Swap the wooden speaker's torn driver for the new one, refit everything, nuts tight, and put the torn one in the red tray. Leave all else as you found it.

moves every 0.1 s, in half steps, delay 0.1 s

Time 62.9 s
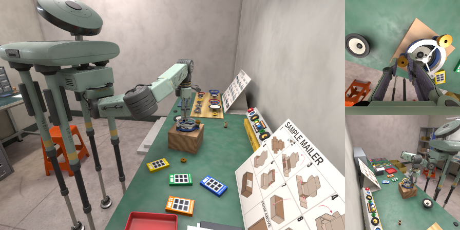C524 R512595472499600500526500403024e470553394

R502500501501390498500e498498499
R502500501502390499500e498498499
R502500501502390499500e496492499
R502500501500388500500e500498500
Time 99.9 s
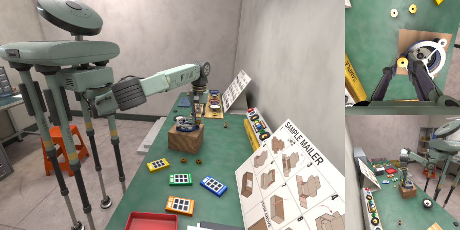C524 R528595451500600500402500521024e462543391

R500500500500390500495
R500500500500390500500
R500500500500390500500
R500500500500390500500e506512500
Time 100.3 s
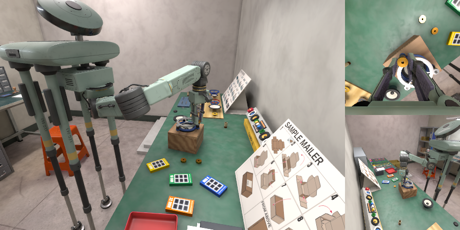C524 R528595452500600500418500443024e464551390

R500500500500390500500e500500500
R500500500500390500500
R500500500500392500500e501496502
R500500500500392500500
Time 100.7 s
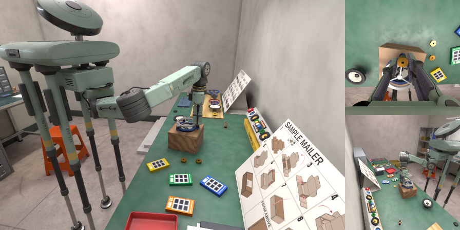C524 R528595451500600500486500401024e465553389

R501500502499390498500e502506499
R501500502500392500500e496490501
R501500502500392500500
R501500502500390500500e500500500
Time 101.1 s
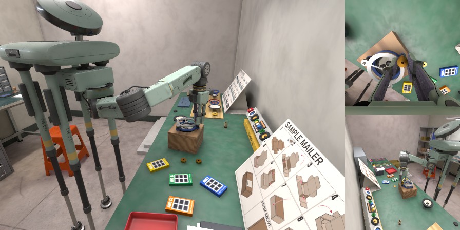C524 R528595451500600500562500422024e465552389

R501500502500390500500e498494501
R501500502502388499500
R501500502502390499500e499504498
R501500502500390500500e498496501
